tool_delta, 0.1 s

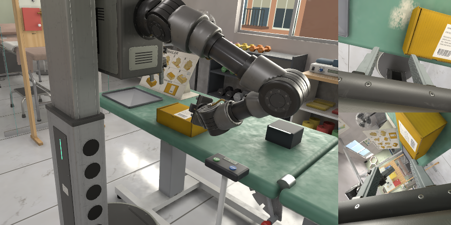R 129 393 1082, -11 22 97, -25 94 -24, 60. L -46 364 1374, 8 99 8, 70 0 -72, 60. Base. Camera 564, 2 36 93, 100 -5 0

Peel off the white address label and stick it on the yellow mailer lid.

done
